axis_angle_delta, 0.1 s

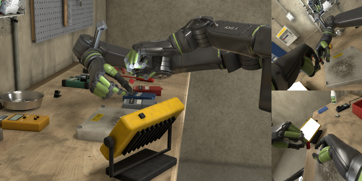R 465 -311 132, -52 71 -48, 85 51 -15, 6, tips 15 32 123, 16 63 125, 6 44 74, -10 41 66, -21 39 59. L 456 -286 174, 33 -30 -89, -67 59 -45, 0, tips 18 -38 106, 19 -51 108, 7 -45 63, -10 -43 56, -22 -42 51. Camera 1053 546 397, -57 -78 -25, -81 58 2

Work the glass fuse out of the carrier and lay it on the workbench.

right position: -0.4 -0.4 -0.1; rotation: -0.15 -0.42 -0.89 9.0; gripper: 1.9; thumb: 0.0 -0.8 0.1; index: -0.1 0.8 0.1; middle: 0.0 0.0 0.1; ring: 0.0 0.0 -0.1; little: 0.0 0.0 0.0
left position: 0.0 0.2 -0.3; rotation: -0.04 0.85 0.52 3.8; gripper: 0.0; thumb: 0.1 -1.1 -0.7; index: 0.2 1.1 -0.8; middle: 0.0 0.0 0.0; ring: 0.0 0.0 0.0; little: 0.0 0.0 0.0
